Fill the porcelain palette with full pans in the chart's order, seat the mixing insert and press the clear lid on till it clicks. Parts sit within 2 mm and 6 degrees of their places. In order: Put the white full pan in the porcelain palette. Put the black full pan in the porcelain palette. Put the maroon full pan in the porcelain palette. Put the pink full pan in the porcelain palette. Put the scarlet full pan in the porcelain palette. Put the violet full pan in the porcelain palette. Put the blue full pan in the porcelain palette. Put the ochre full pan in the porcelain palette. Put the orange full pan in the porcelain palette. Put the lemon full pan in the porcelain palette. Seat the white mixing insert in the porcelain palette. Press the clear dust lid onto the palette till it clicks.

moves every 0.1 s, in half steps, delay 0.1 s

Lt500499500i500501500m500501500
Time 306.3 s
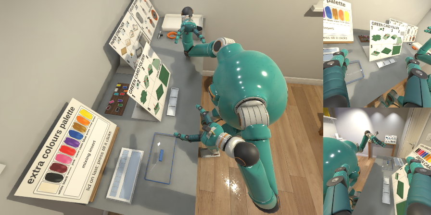C557 R531627438499511401401487500126t500425646i512574647m488574647e543695503 L520641321434534566560472575126t500575645i512426647m488426647e593682254

L500498500t500491500i500509500m500509500
L500496500t500488500i500512500m500512500
L500496500t500489500i500511500m500511500
Lt500491500i500511500m500511500
L500498500t500493500i500511500m500511500
Lt500494500i500511500m500511500
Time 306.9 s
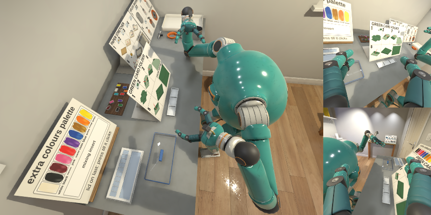C557 R531627438499511401401487500126t500425646i512574647m488574647e543695503 L520640321434534566560472575105t500562646i512439647m488439647e593681254

L500500500t500494500i500511500m500511500
L500500500t500494500i500511500m500511500
R502490499e524484523 L502490499t500493500i500511500m500511500e488500502
R504472500501500502500e551456545 L503472501501500502500t500492500i500512500m500512500e473492508
R505456502e561434547 L503454501499500503500t500491500i500512500m500512500e469480510
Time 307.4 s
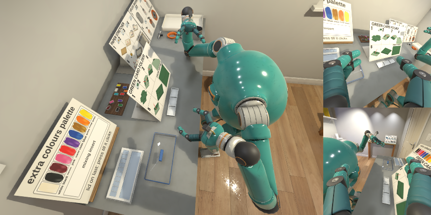C557 R532626438499511401401487500126t500425646i512574647m488574647e545693505 L520639321434534567560472575079t500553646i512456647m488456647e592681254

R503450501499500503500e555430537 L503448501t500491500i500512500m500512500e474468510
R500454500e548436525 L500454500500500500500t500491500i500512500m500512500e480466510
R497466499499500498500e544446515 L498466501t500491500i500513500m500513500e490474514
R494488500e537468512 L496488500499500498500t500489500i500511500m500511500e494490513
R494502500501502497500e521488509 L496502500499500496500t500488500i500506500m500506500e494500507
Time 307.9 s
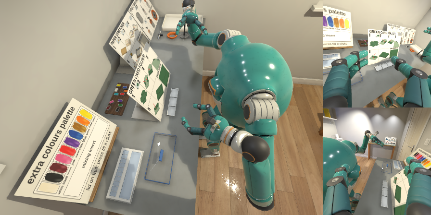C557 R532614438499511401401486499126t500425646i512574647m488574647e559676514 L520627322433533567561472575049t500540646i512473647m488473647e585674257

Re507500506 Lt500487500i500504500m500504500
R500498500500500500500 L500498500i500501500m500501500
Lt500492498i500507498m500507498
Lt500495500i500501500m500501500
Lt500492497i500506498m500506498 B500501498
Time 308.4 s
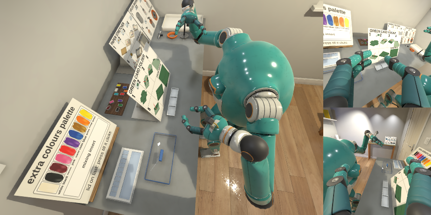C557 R531615438499511401401487500126t500425646i512574647m488574647e561675515 L520628321434535566560472575026t500524646i512481647m488481647e584674258

Lt500486495i500509497m500509497 B499502493
Lt500499500i500498500m500498500 B497505485
R502498499 Lt500504502 B496508477
Li500493502m500493502 B495511469
B494513463
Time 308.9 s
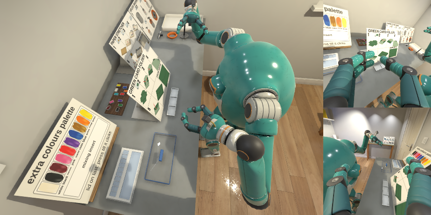C557 R534615440495511401401487504126t500425646i512574647m488574647e568674515 L518627323437535569563472572015t500517644i512484645m488484645e580673257

B492515456
B491517449
B491519443
B491521438
B490523434
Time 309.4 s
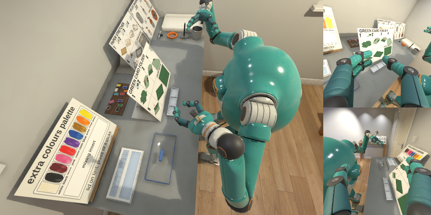C557 R548614442477511403403487521126t500425646i512574647m488574647e594674511 L512627331450535579575472560022t500520645i512481646m488481646e561673255

B489524429
B488526425
B488527422
B487528419
B487528417
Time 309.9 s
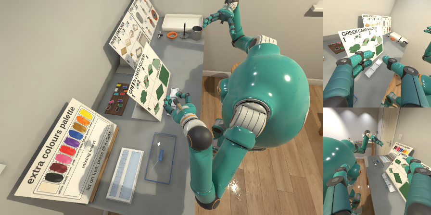C557 R570614442452511413412487546126t500425646i512574647m488574647e632674496 L505627344473535590588472538022t500520645i512481646m488481646e532673258

B487529416
B488529415
B488529417
B488528418
B487528420
